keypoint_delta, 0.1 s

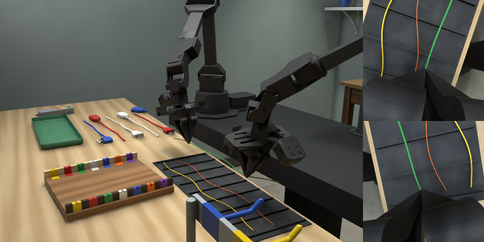R 13 354 1023, 13 96 -23, -87 0 -49, 0. L 143 354 787, -14 96 23, 88 1 48, 0. Camera 420, 0 28 96, 100 1 0

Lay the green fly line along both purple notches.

R486496502498500496498499496 L485493502496500499496500499
